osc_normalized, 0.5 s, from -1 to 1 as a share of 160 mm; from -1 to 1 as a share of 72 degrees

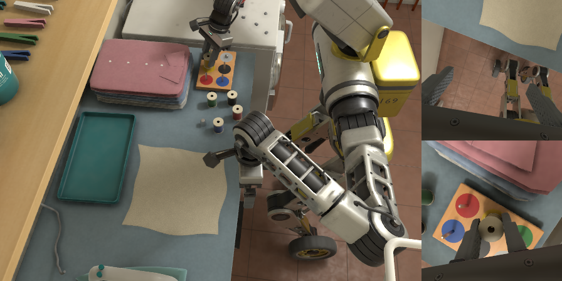R 408 -208 59, 27 19 -94, 57 -82 0, 31. L 312 315 220, 0 0 -100, 0 -100 0, 110. Base. Camera 379 742 1089, 2 -52 -85, -100 0 -2

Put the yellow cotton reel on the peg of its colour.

[-0.002, 0.003, -0.065, 0.000, 0.000, 0.000, 0.59, 0.000, 0.000, 0.000, 0.000, 0.000, 0.000, -1.00, 0.000, 0.000, 0.000]
